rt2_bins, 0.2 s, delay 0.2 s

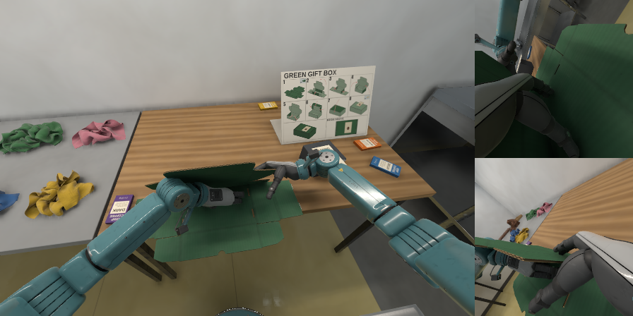R 466 -118 880, -51 83 -21, 85 46 -27, 96, tips 15 -12 123, 21 104 125, 4 107 125. L 474 -13 794, 40 -5 -92, 0 100 -5, 96, tips 14 16 119, 21 -103 125, 4 -106 125. Base. Head -8 47. Camera 147 -12 1359, 68 -10 -73, -15 -99 0

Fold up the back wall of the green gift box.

0 128 128 128 128 128 128 0 128 128 128 128 128 128 127 127 128 128 128 128 128 128 128 13 128 128 128 128 128 128 128 128 128 128 128 128 128 128
